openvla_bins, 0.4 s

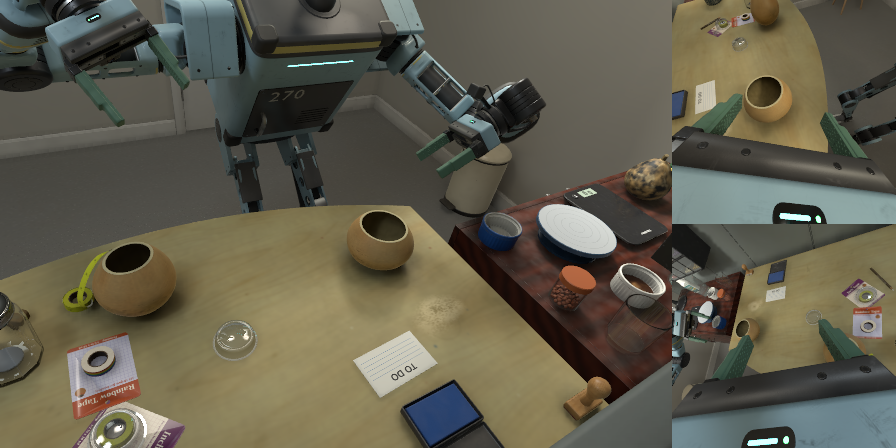R -251 -171 583, 59 79 19, -68 61 -41, 92. L 198 -126 883, -82 56 11, -16 -41 90, 110. Camera 642, 13 -75 -64

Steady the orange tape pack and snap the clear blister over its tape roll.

146 195 147 140 121 152 213 128 128 128 128 128 128 255
